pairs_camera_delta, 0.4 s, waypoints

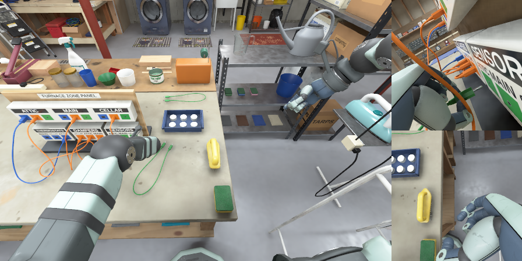R 269 -66 490, -76 61 23, 28 -1 96, 20, tips 14 17 91, 14 62 92, 5 37 62, -8 34 55. L -387 68 749, -42 24 87, 90 19 39, 3, tips 15 -27 90, 15 -48 91, 5 -38 53, -8 -36 47. Base. Head -8 49. Camera 677, 0 -66 -75

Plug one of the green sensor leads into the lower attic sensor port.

R: position x=+0 y=+0 z=+0 rotation rx=+0.0 ry=+0.0 rz=+0.3 grip=+1 thumb thumb_x=+0 thumb_y=+0 thumb_z=+0 index index_x=+0 index_y=+0 index_z=+0 middle middle_x=+0 middle_y=+0 middle_z=+0 ring ring_x=+0 ring_y=+0 ring_z=+1 | L: position x=+1 y=-6 z=+6 rotation rx=+0.7 ry=+0.3 rz=-0.1 grip=-3 thumb thumb_x=+0 thumb_y=-5 thumb_z=-2 index index_x=+0 index_y=+4 index_z=-2 middle middle_x=+0 middle_y=+0 middle_z=+0 ring ring_x=+0 ring_y=+0 ring_z=+0 | base forward=+0 left=-1 turn_left=+0.0 | head pan=+0.2 tilt=+0.0
